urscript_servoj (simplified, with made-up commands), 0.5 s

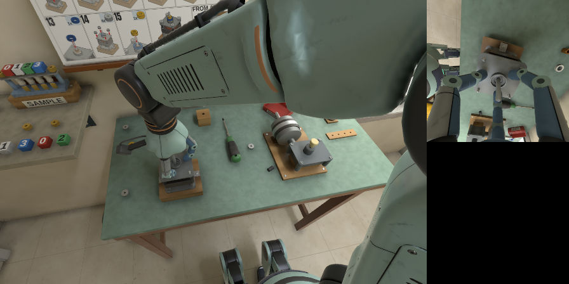R joints -38 5 109 -8 58 57, 328 243 126, 0 0 -100, 96 -26 0, 43, tips 0 -30 147, 25 15 146, -26 15 146. Torso joints 150. Base. Camera 54 196 571, 57 -12 -81, -20 -98 0
servoj([-0.6554, 0.0800, 1.8964, -0.1471, 1.0107, 0.9923])
rq_move(177)
set_thumb([0.000, -0.030, 0.147])
set_index([0.025, 0.015, 0.146])
set_middle([-0.026, 0.015, 0.146])
set_torso([0.150])
set_base([0.000, 0.000, 0.0000])

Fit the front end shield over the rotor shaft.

servoj([-0.6553, 0.0808, 1.8981, -0.1479, 1.0084, 0.9928])
rq_move(176)
set_index([0.026, 0.015, 0.146])
